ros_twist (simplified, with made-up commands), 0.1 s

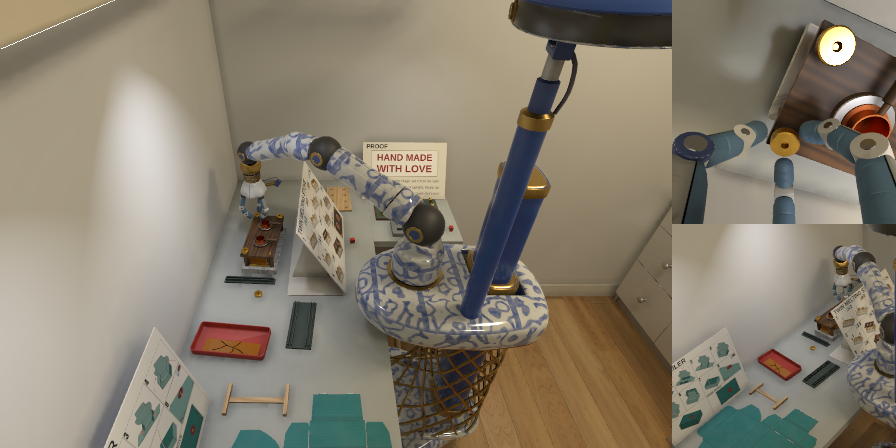R 579 -360 102, 0 0 -100, 17 99 0, 33, tips 0 -25 147, 21 12 147, -21 12 147. Base. Camera 308 827 993, -1 -78 -62, -100 1 1

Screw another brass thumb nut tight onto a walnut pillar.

twist: {linear: {x: 0.001, y: 0.000, z: -0.006}, angular: {x: -0.01, y: 0.00, z: 1.81}}
gripper: {position: 0.033}
thumb: {thumb_x: 0.000, thumb_y: 0.000, thumb_z: 0.000}
index: {index_x: 0.000, index_y: 0.000, index_z: 0.000}
middle: {middle_x: 0.000, middle_y: 0.000, middle_z: 0.000}
cmd_vel: {linear: {x: 0.000, y: 0.000}, angular: {z: 0.00}}
